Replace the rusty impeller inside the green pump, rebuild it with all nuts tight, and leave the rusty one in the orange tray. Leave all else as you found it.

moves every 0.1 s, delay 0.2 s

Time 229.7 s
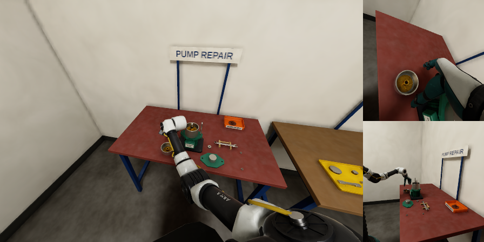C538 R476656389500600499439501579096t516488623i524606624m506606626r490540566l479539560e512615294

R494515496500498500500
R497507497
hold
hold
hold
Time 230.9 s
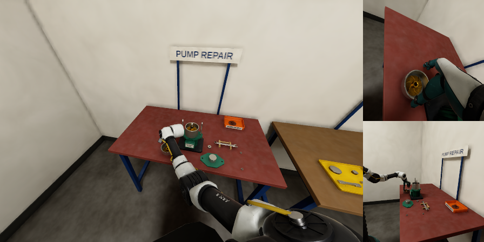C538 R472665387500600500436500577096t516488623i524606624m506606626r490540566l479539560e511615294

R500514501
R500519501
R499517500
R499513499
R499509498
R500504499
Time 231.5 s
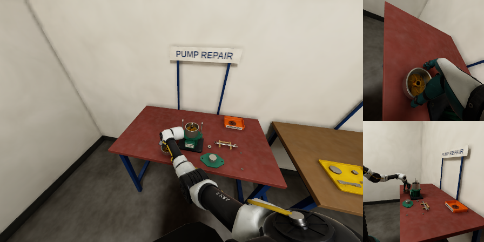C538 R473672388500600499436500577096t516488623i524606624m506606626r490540566l479539560e511614295

R500501499t499500500
hold
Rt499501500
hold
Ri500492501m500496499
hold
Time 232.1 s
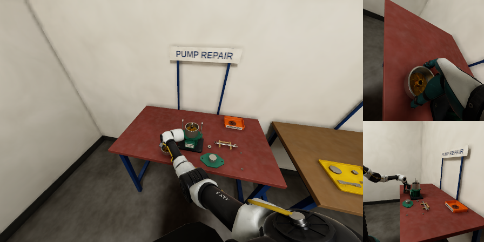C538 R473675388500600500436500577096t515487623i524606624m506606626r490540566l479539560e511614295

Ri500493501m500496500
Ri500495500m500494500
Ri500495500
Ri500501500m500495500
Rt500506502i500499500m500499500
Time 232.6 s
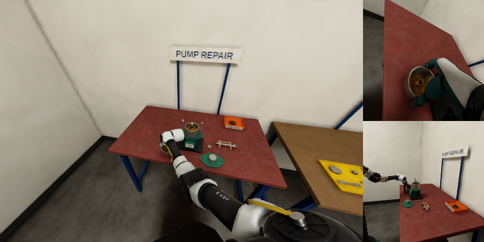C538 R473675388500600500436500577095t515487623i524596625m506598625r490540566l479539560e511614295

Rt500525504i499489501m500491500r500500499l500500499
Rt501544502i499479501m500482499r500500497l501500497
Rt502557497i498472500m500473497
Ri498471500r500500497l501501497
Rm500472497r500500497l501501497
Ri498470500
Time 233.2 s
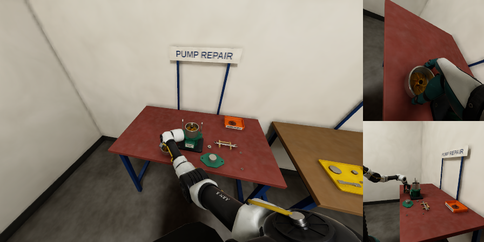C538 R473675388500600500436500577088t516494624i524597625m506598625r490540563l479539557e511614295

Rr500500497l500500498
Rt502551497r500500497l500500498
hold
R499497499r500501498l500501498
R499495499
R499492499
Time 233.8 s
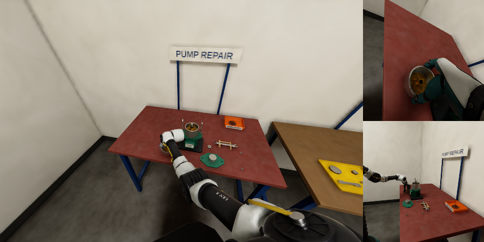C538 R473675388500600500436500577088t515494624i524597625m506598625r491540558l479540553e511614295

R499487499r499501499l500501499
R501476499501501500500
R505465499501502500500
R513452498500504500500t501551497r500501499
R522445498500507500500
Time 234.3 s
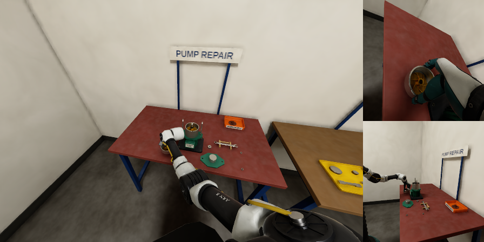C538 R473668388500600500437500577088t515495624i525597625m506598625r490541557l478541551e511616293

R528442498500509500500
R529443497500511500500
R529441498500512499500
R529441498500513499500
R529440498500514500500
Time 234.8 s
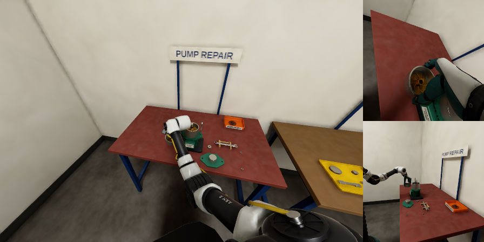C538 R486643387500600500449500586088t514495624i525597625m506598625r490542556l478542551e516618293

R530442499499514500500
R533444504499514500500t503550497i497469500r500501499
R536449511500513499500
R537462521500512499500
R535475529500510500500
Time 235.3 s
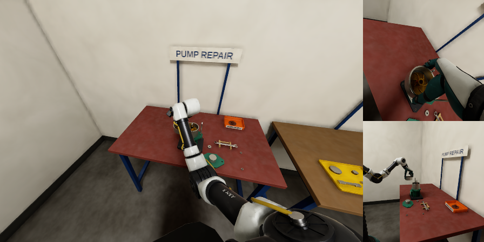C538 R501618389500600500470500595088t515495624i524597625m506598625r490543556l478542551e521613301

R530488531500508500500
R524494527501506500500
R516498520
R511498514501502500500
R505497507
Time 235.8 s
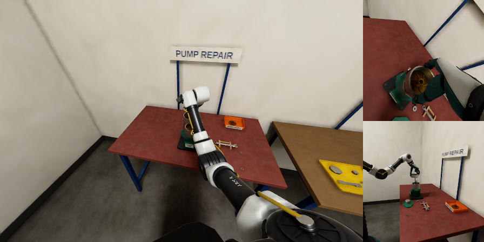C539 R515613402500600499482500598088t515495624i524597625m506598625r490543556l478542551e529604309

hold
hold
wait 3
R499496497
hold
hold
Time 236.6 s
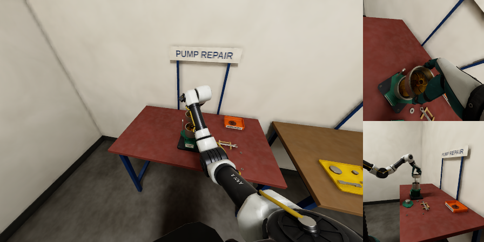C538 R516613404500600500483500598088t515495624i524597625m506598625r490543556l478542551e529603311

Rt504549497i497468499m500471496
hold
hold
R500500499500500499500
R500504500
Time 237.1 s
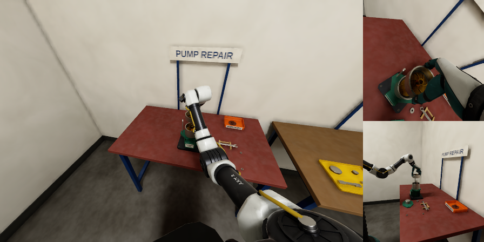C538 R516613404500600500483500598088t516494624i524597625m505598625r490543556l478542551e529603310

R500509499
R499510499t501549497
R499510498
R499508498500500500500
R500508498
